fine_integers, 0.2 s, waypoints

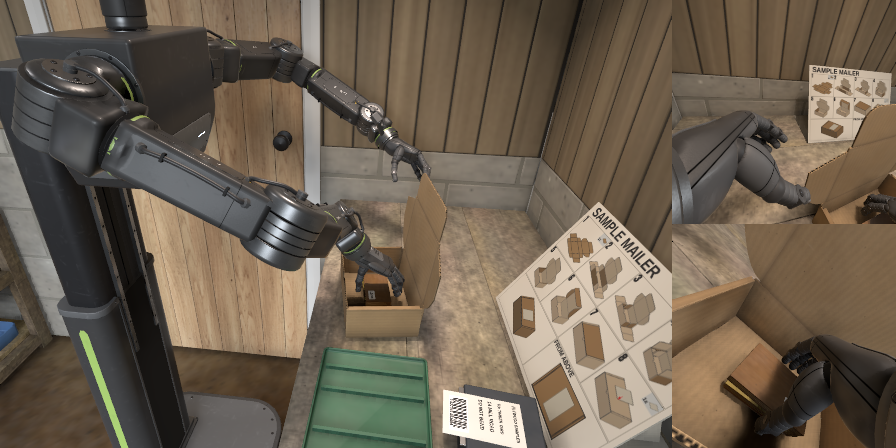R 482 78 859, 0 0 -100, 99 15 0, 70, tips 13 -2 105, 18 80 105, 3 81 105, -10 81 102, -23 81 89. L 546 294 1042, 8 -74 -67, -99 -11 0, 60, tips 13 -3 105, 17 -75 106, 4 -75 105, -10 -76 102, -23 -77 91. Base. Camera 465 -686 1440, -9 87 -48, 99 11 2
48178,7849,85907,-20448,-23796,-10,7015,1268,-234,10461,1793,8016,10523,309,8065,10534,-1035,8078,10220,-2331,8143,8916,54632,29408,104192,18291,-16384,8144,5971,1265,-289,10456,1741,-7514,10579,366,-7527,10529,-1023,-7568,10214,-2298,-7719,9094,0,0,0

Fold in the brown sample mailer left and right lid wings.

48188,7882,87329,-20447,-23796,-13,7061,1277,-259,10457,1788,8037,10519,316,8117,10527,-1030,8100,10218,-2320,8132,8924,54632,29415,104186,18298,-16387,8134,5983,1279,-341,10469,1738,-7530,10578,368,-7544,10531,-1022,-7585,10214,-2289,-7700,9119,-1,-1,-1
